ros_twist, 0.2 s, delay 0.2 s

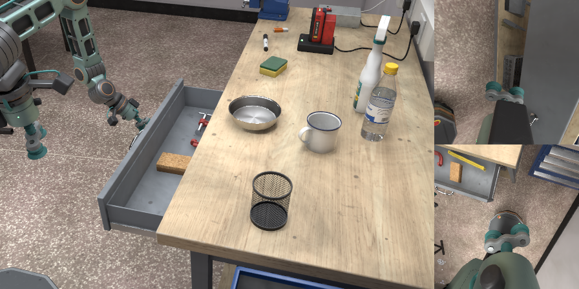R 453 2 385, 4 15 -99, 52 -85 -11, 40. L 376 612 7, 65 22 -73, 76 -19 62, 40. Camera 895 -489 826, -19 78 -60, 97 24 1

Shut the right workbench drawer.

right_twist: {linear: {x: 0.000, y: 0.000, z: 0.000}, angular: {x: 0.00, y: 0.00, z: 0.00}}
right_gripper: {position: 0.040}
left_twist: {linear: {x: 0.134, y: 0.000, z: -0.001}, angular: {x: 0.01, y: -0.02, z: -0.02}}
left_gripper: {position: 0.040}
